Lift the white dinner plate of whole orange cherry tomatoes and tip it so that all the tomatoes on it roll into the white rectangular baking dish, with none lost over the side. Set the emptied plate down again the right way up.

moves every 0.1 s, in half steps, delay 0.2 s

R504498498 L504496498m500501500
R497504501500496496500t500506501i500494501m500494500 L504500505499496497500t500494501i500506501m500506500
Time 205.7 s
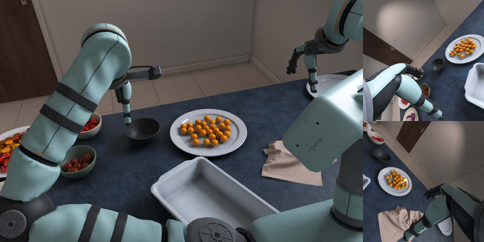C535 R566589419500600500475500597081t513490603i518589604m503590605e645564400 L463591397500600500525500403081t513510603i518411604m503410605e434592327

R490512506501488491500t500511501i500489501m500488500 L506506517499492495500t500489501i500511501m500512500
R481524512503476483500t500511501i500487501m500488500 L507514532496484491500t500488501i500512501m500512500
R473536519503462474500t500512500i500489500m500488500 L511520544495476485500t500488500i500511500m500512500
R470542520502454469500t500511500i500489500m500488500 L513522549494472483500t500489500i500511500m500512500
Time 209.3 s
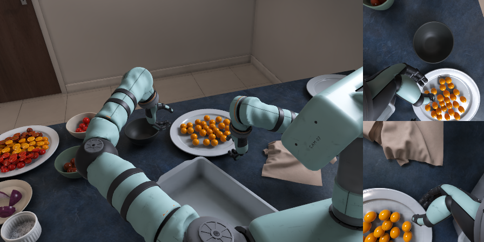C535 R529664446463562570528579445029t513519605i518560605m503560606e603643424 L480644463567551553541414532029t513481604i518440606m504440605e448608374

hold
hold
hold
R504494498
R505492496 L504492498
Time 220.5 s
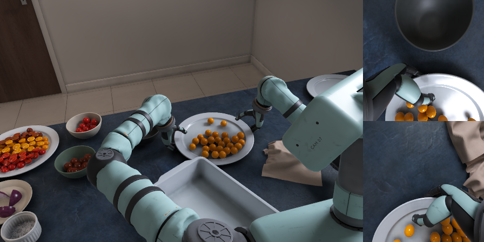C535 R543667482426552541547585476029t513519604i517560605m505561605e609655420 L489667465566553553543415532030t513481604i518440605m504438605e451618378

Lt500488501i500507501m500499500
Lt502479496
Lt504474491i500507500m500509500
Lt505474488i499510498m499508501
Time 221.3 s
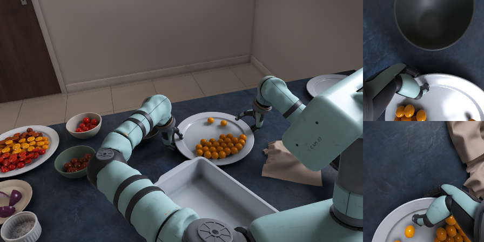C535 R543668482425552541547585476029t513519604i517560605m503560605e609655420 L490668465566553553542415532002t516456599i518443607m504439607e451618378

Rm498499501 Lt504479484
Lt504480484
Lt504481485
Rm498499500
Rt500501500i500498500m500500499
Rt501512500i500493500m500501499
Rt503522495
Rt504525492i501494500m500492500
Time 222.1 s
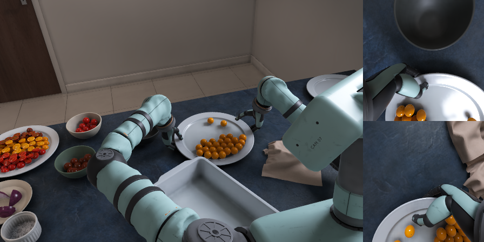C535 R543668482425552541546585476025t513521604i517558605m504560605e608655420 L490667465566553553542415532001t516454598i518442607m504438607e451618378

R495498497t504524489i501492499m499492501
Rt503519491i500490499
Rt503519489i499490498
Rt503521486i499489497
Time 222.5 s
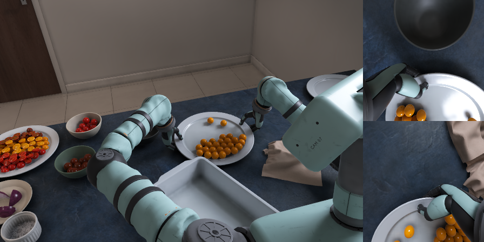C535 R543668482425552541546585476002t516542599i519555606m504559607e609655420 L490667465566553553542415532001t516454598i518442607m504438607e451618378

Rt503521484i498489497
Ri498490496
hold
Rt504519486i498489496m499492498
hold
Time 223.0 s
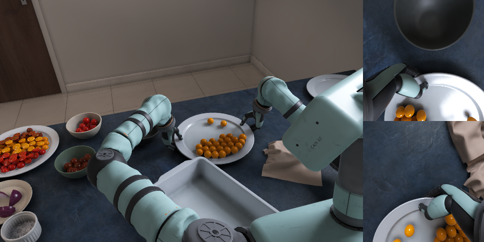C535 R543668482425552541546586476000t515546598i517555605m504560607e609655420 L490667465566553553542415532001t516454598i518442607m504438607e451618378

hold
R498496496 L507498500504500498500
R500494496503502502500 L504496498505500499500
R500494496505502503500 L503494495507498500500
R500494496505502503500 L505494496509498501500
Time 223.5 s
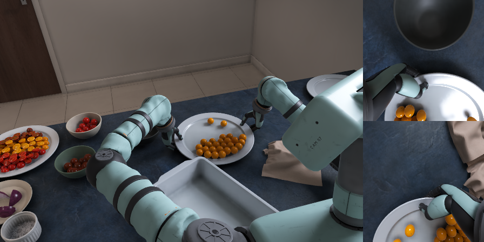C535 R543667482425551542546586478000t515546598i516556605m503560607e609656419 L490667465567552553542415531001t516454598i518442607m504438607e450618377

R500494496505502503500 L505494496506500501500
R500492496505500503500 L504494498506500501500
R500492496503500502500i503496500 L504494498m500509499
R500492496503502502500i503494500m500491499 L504492498504498500500
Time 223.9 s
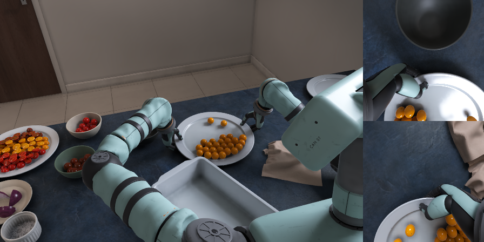C535 R543667482424547544544588482000t515546598i515556605m503561607e611657419 L490667464566550556543414527001t516453597i518442607m504438607e448618375

R500492496i503491499 L504492498504500500500m500509500
R500492496502500501500t504515488i502489498m500489499 L504492498504500500500
R500490496503500499500t503515489i500487498
Ri499488498 L502494497503500499500t503483487m500510499
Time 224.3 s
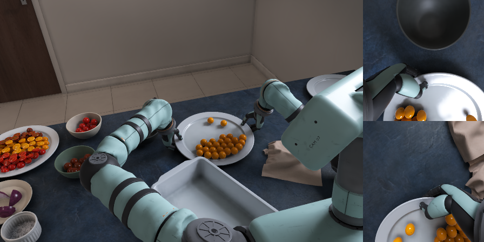C535 R543667482424546545544589484000t516548597i520557606m503562608e611658418 L490667464566549557543413524001t516453597i518442607m504437609e448619374

hold
R502490497
L504492498501498498500
hold
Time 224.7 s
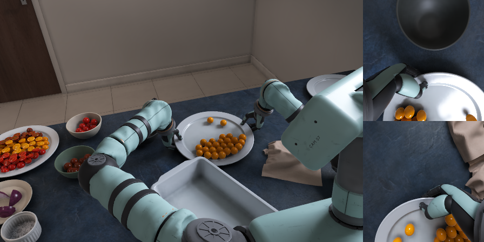C535 R543666482424546546544589484000t515547597i521557607m503561609e611658418 L490667464566548558543413523001t516453597i518441607m504438610e447619374

R500492496501500498500
R500490496
L502492497
R499490497
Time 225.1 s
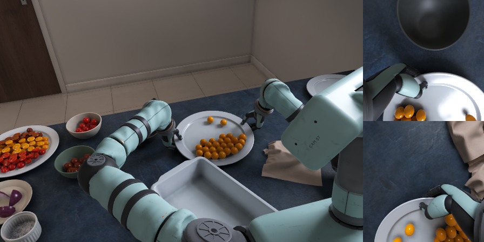C535 R543666482424546546544588485000t515547597i521557607m503561609e611658418 L490667464566547558542412523001t516452597i518441607m504437610e447619374

R499488497 L502490497500500500500
R502488497499502497500 L504488498
R502486497 L504488498
R500484496 L504486498500500500500
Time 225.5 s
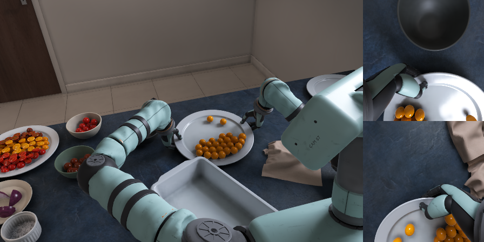C535 R543665482424546546545588485000t515547597i521557607m503561609e611657419 L490666464566547558542412523001t516452597i518441607m504437610e447619373

R500482496 L502482497
R502478497 L502478497
R502476497 L504476498
R502476497 L504476498
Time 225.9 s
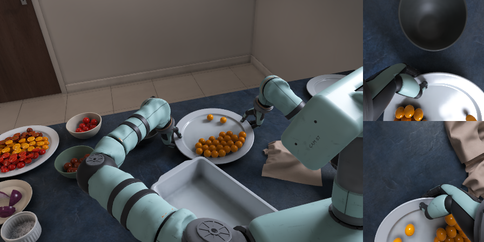C535 R543662482424547546545588485000t515547597i521557607m503561609e611656420 L489664464567546558541412523001t516452597i518441607m504437610e447618373

R502478497 L504478498e506486506
R502482497 L504480498
R502486497
hold
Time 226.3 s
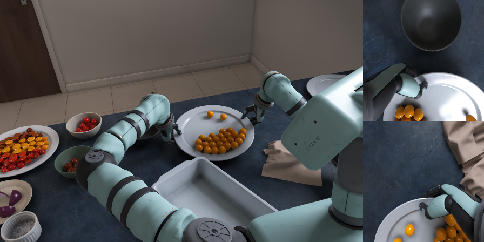C535 R543659482425547546545588485000t515547597i521557607m503561609e611654421 L490660464567546558541412523001t516452597i518441607m504437610e447615373

hold
R500488496 L503486495
R500480496 L503478495
R501468494 L503468495e507478504
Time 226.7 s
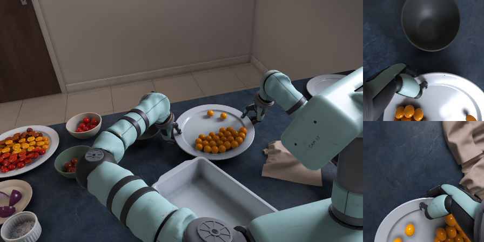C535 R543658482425547546545588485000t515547597i521557607m503561609e610653421 L490659464567546558541412523001t516452597i518441607m504437610e447614373

R503458490 L504458493e509464505
R504446481 L506446482500500500500e503454495
R506442469500502500500 L507444472500502500500e498456487
R510448448500506500500 L509450461500506500500e493462480
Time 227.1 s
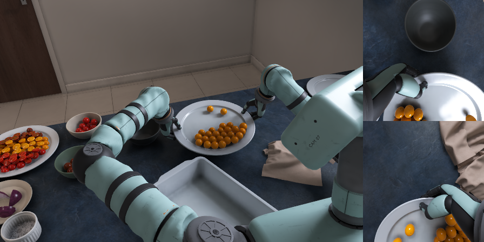C535 R543651480425546546545588485000t515547597i521557607m503561609e611649423 L490652463567546559541412523001t516452597i518441607m504437610e447607372

R512460433500512500500e519488507 L509462452500510500500e486478476
R512474424499516497500e526488506 L509474452500514500500
R512484419499516497500 L507486456501518498500
R512490419499518497500 L510494459501520498500
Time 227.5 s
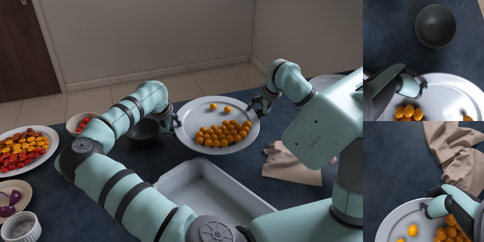C535 R545643467428546553544588483000t515547597i521557607m503561609e617647424 L491645454571546554542411519001t516452597i518441607m504437610e443601365

R514492420499520497500 L511496462500522500500
R512492419499522497500 L511496462500522500500
R511494418498522499500e515448511 L513496461503522499500
R511494418498520499500e506446510 L513494459503520499500
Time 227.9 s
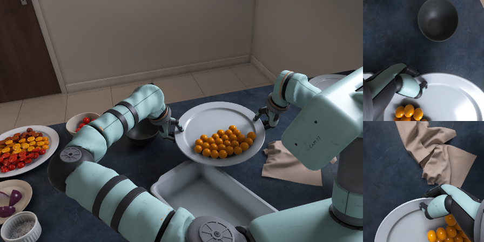C535 R548642450438545564542588478000t515547597i521557607m503561609e625638426 L492645445579544543544411512001t516452597i518441607m504437610e440602360

R510494420499518497500e498438511 L514496457501520498500
R511496425498516496500e492442509 L514498457500516500500
R509498433497512498500e488450505 L514500457500512500500
R508502447498508499500e489464503 L512504460500508500500
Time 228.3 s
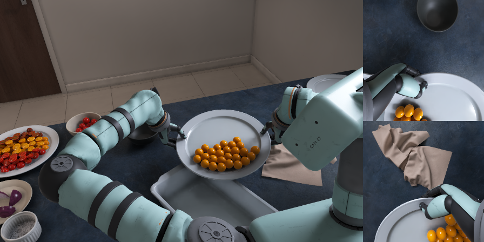C535 R551642433447545572539588474000t515547597i521557607m503561609e626626428 L495645436584543533544410504001t516452597i518441607m504437611e437603355

R506506457498506499500e492478502 L509504466500504500500
R504508473e492496502 L507506476
R502504485 L505506487
R501500494498500499500 L504502493500502500500
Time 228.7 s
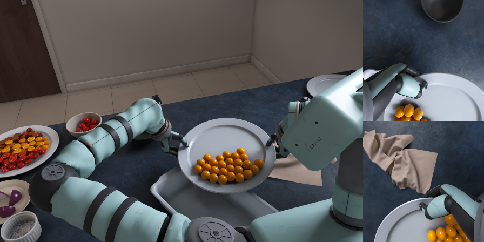C535 R552644424450545574538588472000t515547597i521557607m503561609e624620429 L496647429586542530544410502001t516452597i518441607m504437611e435603350

R502492497501500498500 L503494495503502499500
R500488496505502496500 L503492495506500497500
R500482493507502495500 L501490494509500496500
R500478493510502494500 L502490492512500495500
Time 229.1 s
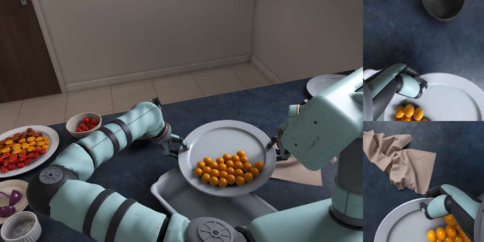C535 R552644424451544575540588474000t515547597i521557607m503561609e623618429 L496648429587540530542409499001t516452597i518441607m504437611e434604348

R500478493513502494500 L501488494512500495500
R498478492513500494500 L500488493512500495500
R496478491511500493500 L500490493513500494500
R496478491511502493500 L500490493513500494500
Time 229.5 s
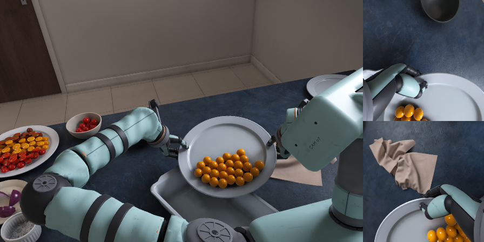C535 R551640422452539579544588483000t515547597i521557607m503561609e619610429 L496646428588534533538408491001t516452597i518441607m504437611e433604344

R497478489511502493500 L501490491513500494500
R497478489511500493500 L501490491513498494500
R497480489511500493500 L502490492512498495500
R497482489513502494500e478456487 L502490492510500494500
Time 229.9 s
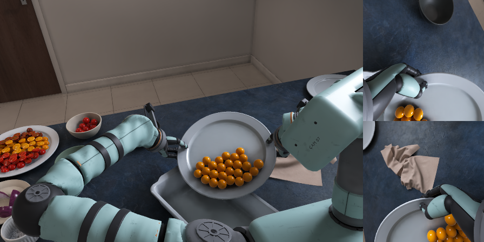C535 R550636421454534582548587491000t515547597i521557607m503561609e614601427 L495645427590525537533408481001t516452597i518441607m504437611e431605339

R497482489510502494500e479458485 L501490491510500494500
R497482489507500495500e482470487 L501492491509500496500
R499486490507502495500 L502492492509500496500
R500486493506502497500 L503492495506500497500
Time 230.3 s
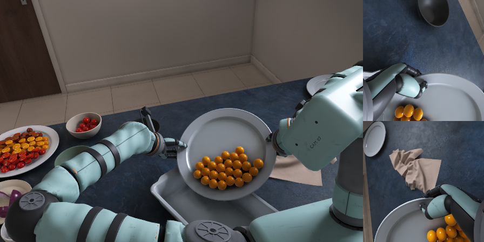C535 R549633418456529585552585498000t515547597i521557607m503561609e610592424 L494644426591518539529408474001t516452597i518441607m504437611e431605335

R498486492506500497500 L501494494506500497500
R498488492506500497500 L501494494506500497500
R498488492506502497500 L502492492506500497500
R498488492506502497500 L502492492506500497500
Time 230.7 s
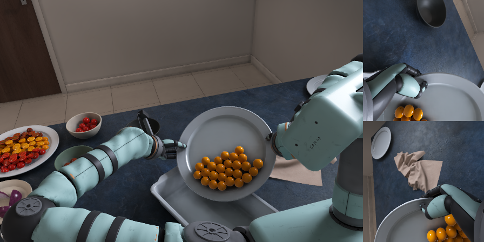C535 R548631417457525587555584504000t515547597i521557607m503561609e606587422 L494643425591512539526409468001t516452597i518441607m504437611e430605333

R497488489506500497500 L501492494508500498500
R499488490506500497500e485474482 L501494494508500498500
R498488492506502497500e487472483 L502494492505500499500
R498488492506502497500e486478485 L502492492505500499500
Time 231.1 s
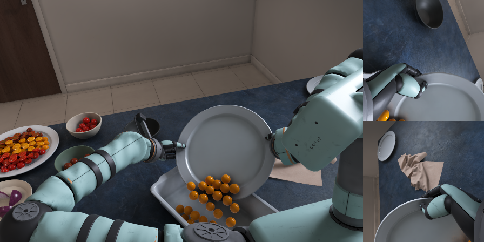C535 R548630416457521588557582508000t515547597i521557607m503561609e603582418 L493642424591508540524410464000t516452597i518441607m503437610e430606330

R499488490505502496500e486484487 L501494494506500497500
R497490489506500497500 L501494494506500497500
R496490491506500497500 L501494494506500497500
R499490490506500497500 L502494492506500497500
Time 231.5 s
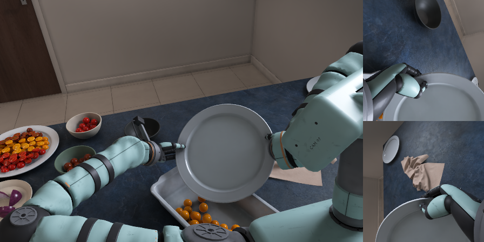C535 R547628414458518589559580511000t515547597i521557607m503561609e599577415 L493642423592504540522411459000t516452597i518441607m503438610e430606328

R499490490506500497500 L502494492506500497500
R498494492505502499500 L502498492506500497500
R500500493504502498500 L503502495
R500500496
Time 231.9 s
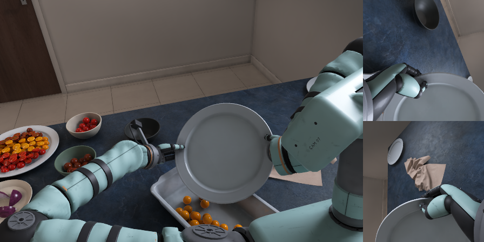C535 R546627412459515590561578515000t515547597i521557607m503561609e596574412 L493642422592500540519413455000t516452596i518441607m503437610e430606326

L504498498
L504496498
hold
hold
R503496502498500503500 L505492499497500501500
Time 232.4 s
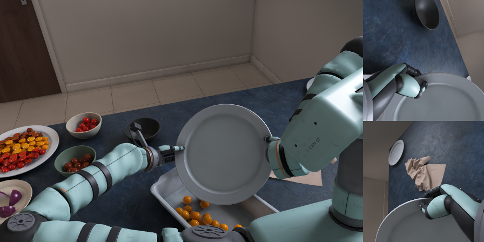C535 R546628412459515590562577515000t515547597i521557607m503561609e595574411 L492642422592499540519413455000t516452597i518441607m503438610e430607326

R507496508493500505500 L508490502494500503500
R512502516486500508500 L511494509486500508500
R514512520480500511500 L512498512480500511500
R515520525476500514500 L513500514476500514500
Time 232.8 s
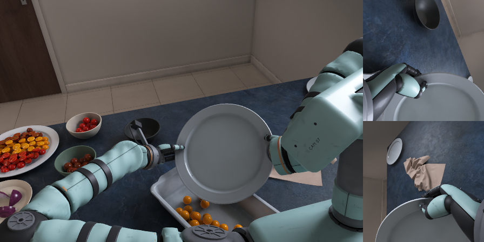C535 R547628414458519589559580511000t515547597i521557607m503561609e599577415 L493642423592504540521411459000t516452596i518441607m503437610e430606328

R517524526473500514500 L513502514473500514500
R516526523473502514500 L513504514472500516500
R513526521473502514500e556586535 L511502513472498516500
R511526520472500516500 L509500512472498516500
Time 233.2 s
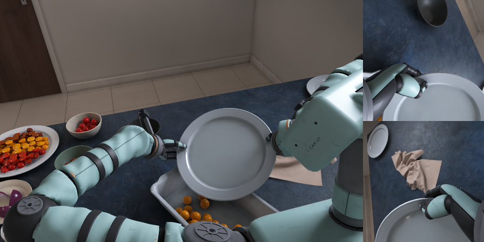C535 R550635420456532584551586494000t515547597i521557607m503561609e612591424 L495644426590521537531408477000t516452596i518441607m503437610e431606337

R509524524473500514500 L509500517472500516500
R503512550481496509500 L504496537480496511500
R497500577488490505500 L497492556487490506500
R493500591491486504500 L495492560488484505500
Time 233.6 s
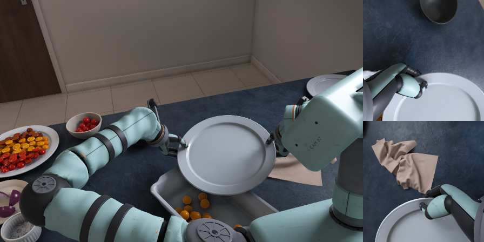C535 R550640429450543575543588478000t515547597i521557607m503561609e624609428 L495645433587537534540409496000t516452596i518441607m503437610e434604348

R493500595490482506500e523588497 L494492554488478505500
R492500597488478505500e507584495 L495492548488476505500
R490500596488476505500 L495490544487474506500
R488502595488476505500 L495490544485474505500
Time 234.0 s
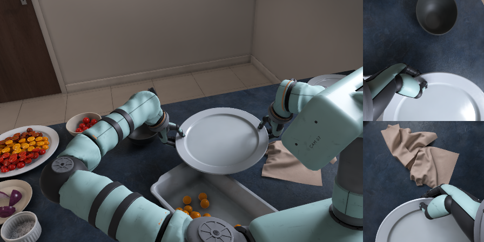C535 R549641448440548564544587476000t515547597i521557607m503561609e629626428 L493645444581542541542410509000t516452596i518441607m503437610e439604359

R487504594490476506500 L496490546485474505500
R486508591490478506500 L496498551488476505500
R485518586491484504500 L495510553491480504500e541496552
R487542569496490502500 L495534548494486503500
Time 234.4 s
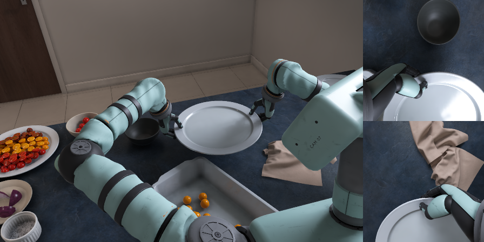C535 R545644470428551547545586475000t515547597i521557607m503561609e623635427 L491645455571549550541413526000t516452596i518441607m503437611e446602369

R492562549499494502500 L496556539496492502500
R495566525 L499564522
R497556505 L499560506501498503500
R499540495e492534490 L499544497
